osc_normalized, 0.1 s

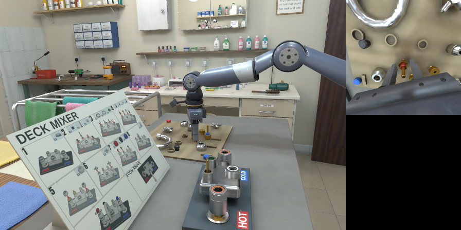R 729 -34 34, 0 0 -100, 38 -92 0, 37. Base. Camera 473 920 416, 33 -90 -28, -94 -33 -4

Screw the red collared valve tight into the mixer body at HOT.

[0.002, 0.000, -0.003, 0.000, 0.000, 0.000, 0.33, 0.000, 0.000, 0.000]
